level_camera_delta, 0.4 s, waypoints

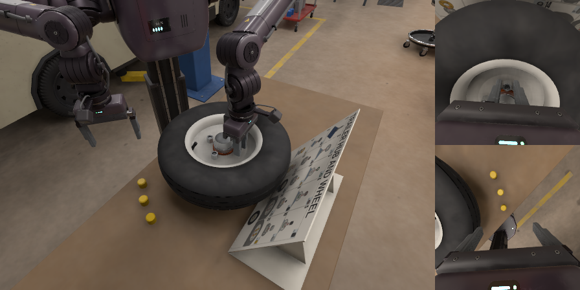R -294 443 480, 0 100 2, -98 1 -21, 110. L 47 506 490, 0 100 -1, -53 0 -85, 25. Base. Camera 664, -3 71 71, 100 4 0

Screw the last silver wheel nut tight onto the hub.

R499500500500499500500 L501500506500399500500 B500500500
